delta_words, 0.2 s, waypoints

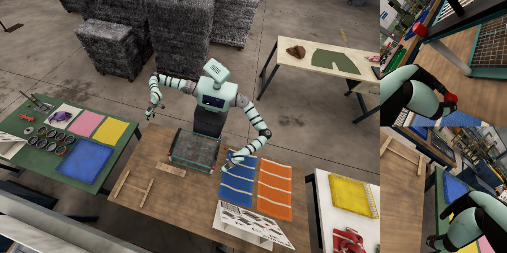R -296 1037 725, 0 100 -1, -77 0 -64, 21, tips 13 16 105, 13 63 105, 5 37 62. L 291 1236 357, 0 100 -1, 79 0 61, 4, tips 13 -28 104, 13 -53 105, 5 -37 54. Base. Camera 2125, 2 85 53, 100 -2 0

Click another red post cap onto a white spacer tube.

R right 0 open 1t500500500i500500500m500500500 L right 3 up 43 away 3 tipaway 0 close 4t501491497i501510497m500500499 B500500500
